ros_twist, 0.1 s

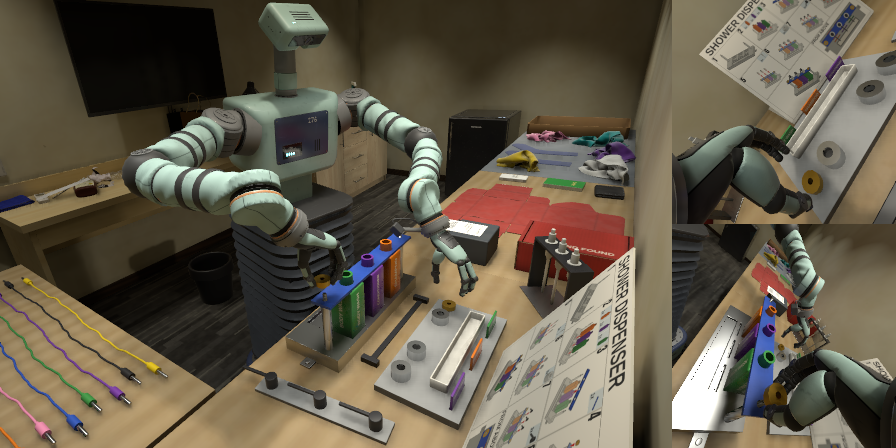R 553 -305 183, 0 1 -100, 27 96 1, 21, tips 13 21 104, 20 56 105, 5 54 106. L 629 -25 78, 0 0 -100, -100 -5 0, 53, tips 13 -7 105, 20 -72 105, 5 -72 105. Base. Camera 1030 -656 544, -71 58 -40, 65 76 -6

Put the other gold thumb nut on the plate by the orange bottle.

right_twist: {linear: {x: 0.000, y: 0.000, z: 0.000}, angular: {x: 0.00, y: 0.00, z: 0.00}}
right_gripper: {position: 0.006}
right_thumb: {thumb_x: 0.000, thumb_y: 0.000, thumb_z: 0.000}
right_index: {index_x: 0.000, index_y: 0.000, index_z: 0.000}
right_middle: {middle_x: 0.000, middle_y: 0.000, middle_z: 0.000}
left_twist: {linear: {x: 0.000, y: 0.000, z: 0.000}, angular: {x: 0.00, y: 0.00, z: 0.00}}
left_gripper: {position: 0.053}
left_thumb: {thumb_x: 0.000, thumb_y: 0.000, thumb_z: 0.000}
left_index: {index_x: 0.000, index_y: 0.000, index_z: 0.000}
left_middle: {middle_x: 0.000, middle_y: 0.000, middle_z: 0.000}
cmd_vel: {linear: {x: 0.000, y: 0.000}, angular: {z: 0.00}}
